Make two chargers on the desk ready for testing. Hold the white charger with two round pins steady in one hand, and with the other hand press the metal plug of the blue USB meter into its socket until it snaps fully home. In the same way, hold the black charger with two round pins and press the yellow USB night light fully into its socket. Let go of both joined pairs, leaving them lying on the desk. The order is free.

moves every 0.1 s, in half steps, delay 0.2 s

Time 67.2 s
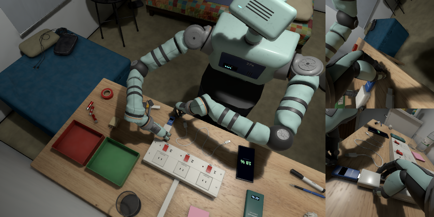C559 R499715344523594526572501431024t506522603i522561605m505556605e469688418 L518715367491599489578500437000t512464605i520459605m506456606e600665317

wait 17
Rt506528489i496481495
hold
hold
hold
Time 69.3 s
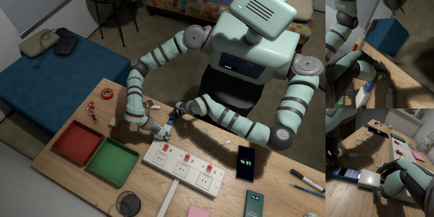C559 R499715344523594526572501431023t505522603i522561605m505556605e469688418 L518715367491599489578500437000t512464605i520459605m506456606e600665317

hold
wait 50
L492496510500486500500
L479494516500472500500
L474494514500466500500
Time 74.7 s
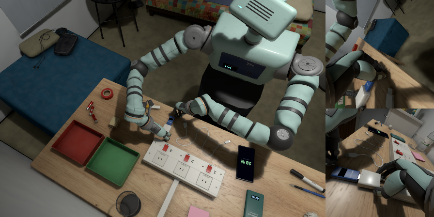C559 R499715344523594526572501431023t504522603i522561606m505556605e469688418 L518715367491599489579500438000t512464605i520459605m506456606e600665317

L474496507500468500500
R502498501 L481496495499482502500
L490496486499494502500
L496498482
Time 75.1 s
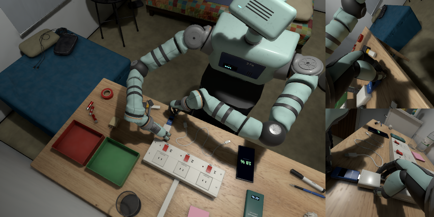C559 R499715344523594526572501431023t504522603i522561606m505556605e469688418 L512715369495599487591499458000t512464605i520459605m506456606e594664321

L496498482
L497498480500500500500
Rt510527490m501486494 L498498478
L496496477
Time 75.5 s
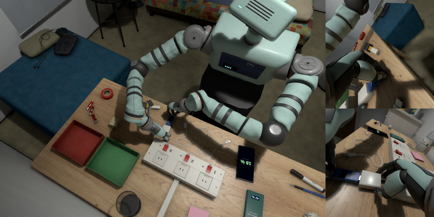C559 R499715343523594525572501431023t502524602i522561606m504557605e469688418 L510715366494599488591500458000t512464605i520459605m506454606e594664321

Rt513526491 L495496479t501497499
L498498482
hold
L499498485t502490496i498504498m497512494
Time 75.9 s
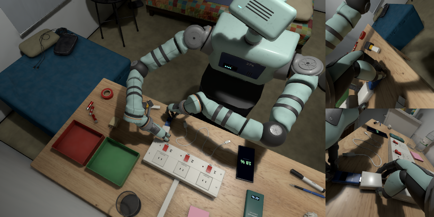C559 R498715343523594525572501430022t500525602i522562606m504559605e469688418 L510715365495599489591500458000t512464604i520459605m508449608e595664320

Lt503482492i497508496m496516492
Lt504477489i497510495m495519490
L499496480t505476488i497511495m495520490
L496496477t506472484i495514493m495522488
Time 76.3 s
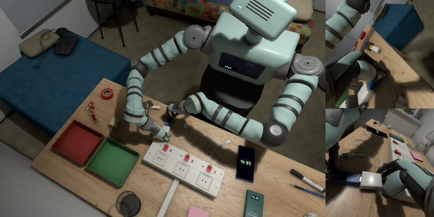C559 R498715343523594525572501430022t500525602i522562606m504559605e469688418 L510715365495599489591500458000t511461603i519461604m508450608e595664320

L497498475
L497498475t505475485
L497498475
hold
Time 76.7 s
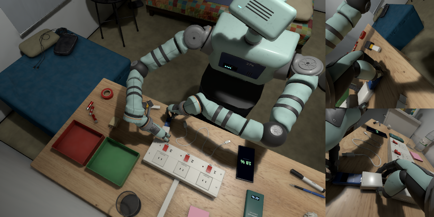C559 R498715342523594524571501430022t500527601i522562606m504561606e469688418 L510715364495599489590500457000t511457602i519464603m508450608e595664320

hold
L502498488
L504498500
L507496509
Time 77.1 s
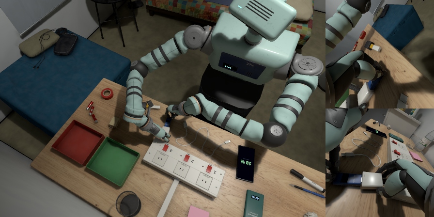C559 R498715342523594524571500430022t499527601i522563606m504562606e469688417 L509715364495599489590500457000t511457602i519464603m508450608e595664320

L509496516t503497499i500499500m498511495
L511498523
L514498526t504494497i499500499m499511494e494496504
Rt510526489m499486494 L510498519t505484491i498506497m498516491
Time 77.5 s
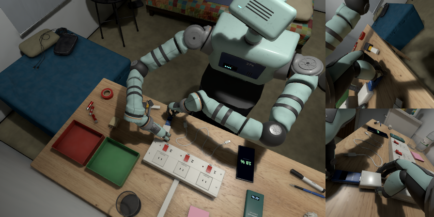C559 R499715343523594525572501431023t502525602i522562606m505559605e469688418 L511715367494599488591500459000t510457602i519463603m506453607e594664320

Lt505480489i497508496m498518490
Lt506477486i497509495m497519488
Lt505481489i497505497m499517490
Lt504489495i499500500m499513493
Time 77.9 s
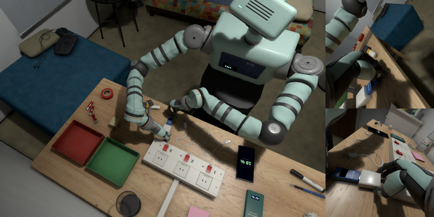C559 R499715344523594526572501431023t504524603i522562606m505558605e469688418 L512715370494599487591500459000t511456602i519466602m505453607e593663321

Rt508527489m500487495 Lt504496498i501497502m499509496
Lt503503501i501495503m501505498
Rt505520494i497486497m500491497 L502492501t502504501
Rt502506499i499496499m500497499 L504476501t501504501i501498501m501503499
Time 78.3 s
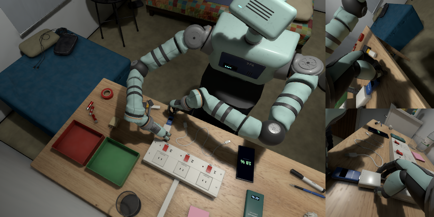C559 R499715344523594526572501431023t504524602i522562606m505557605e469688418 L512715370494599487591500459000t511457602i519462604m503454607e593663321

Rt500499500i500501500m500501500 L506456500m500503499
Rt501499500i500502500m500502500 L510440495t501510502i504491503m500496500
Rt501499500i500502500m500503500 L518428487t501522502i503481503m500486500
Rt501499500i500502500m500503500 L535422475505500498500t501528501i502476501m500480499
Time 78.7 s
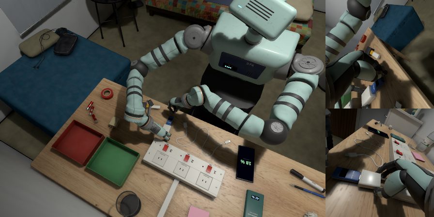C559 R499715344523594525572501431026t503522603i522563606m505558605e469688418 L513709370494599487591500459000t511459602i520461604m505454607e594660320

Rt502493500i499505499m500508500 L553426462508500496500i500480500
Rt506486501i499509499m500515500 L568446451508500496500i500485498
Rt506486501i498508499m500518500 L576468445508500495500t500504500i498494498
R502496501t505491501i499504500m500516500 L571486448510500495500i498499499
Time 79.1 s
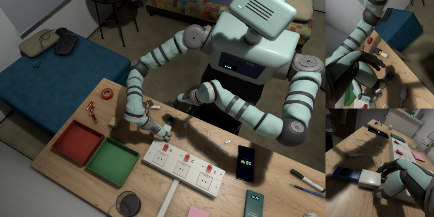C559 R499715344523594525572501431035t505517603i522567605m505563605e469688418 L521693363495599491591500459036t512485604i522437607m505435606e601649315

R502496501499496502500t503496501m500511500 L562500455508500495500
R505496504494484504500t502499501m500505500 L548506464508500495500t501500501m501500499
R509496510489472507500t502500500i499499500m500498500 L534508477508500496500i499500500
R511496511488468508500m500493500 L519504488
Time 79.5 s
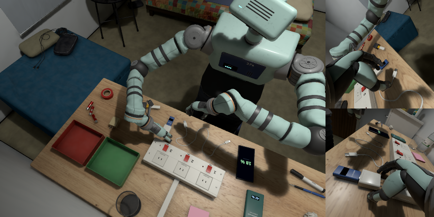C559 R499715344522594525574501433058t511506604i521573605m505581605e469688418 L535691353498600497591500459041t512487604i521434606m505434606e619648308

R509496510488468508500t501500500m500492501 L507500498501500498500
R509496510486466508500
R509496510487470506500e508510490
R506496507492482504500m500499500
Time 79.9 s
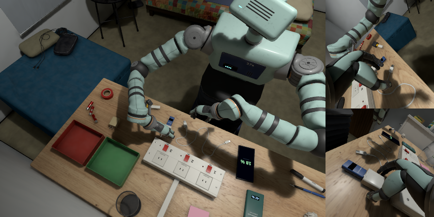C559 R500715345511597520588500453055t512506604i520573605m505574605e470688417 L539692351500600500591500459041t513487605i520434606m506434605e624650306

hold
hold
Rt500503500i500496500m500497500
Rt500505500i500494500m500495500
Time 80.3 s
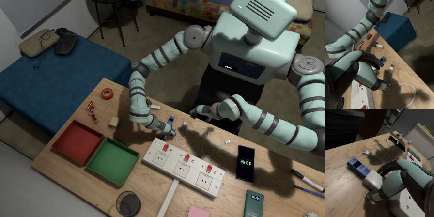C559 R501715346506599516593500463054t513506605i520573605m505573606e470689416 L539692351500600500591500459041t513487605i520434606m506434605e624650307

Rm500495500
Rt500504500i500495500m500495500
Rt500504500i500495500m500495500
Rt500504500i500495500m500495500
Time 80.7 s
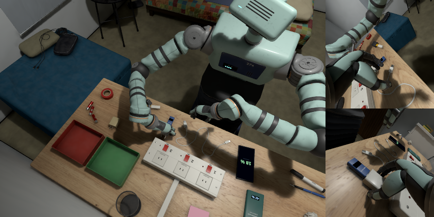C559 R501715346506598516593500463045t513510605i520567605m505568606e470689416 L538692351500600500591500459041t513487605i520434606m506434605e624650307

Rt500504500i500495500m500494500
Rt500504500i500495500m500494500
Rt500504500i500495500m500494500
Rt500501500i500499500m500499500
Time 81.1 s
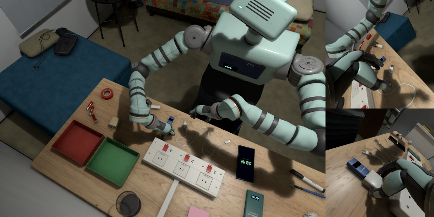C559 R501715346506598516593500463035t513514605i520561605m505561606e470689416 L538692351500600500591500459041t513487605i520434606m506434605e624650307

Rt500508499i500498500m500497499
Rt501515497i499495498m500495497
Rt501518496i499493498m500493497
hold
Rt501517496i499491498m500491497
hold
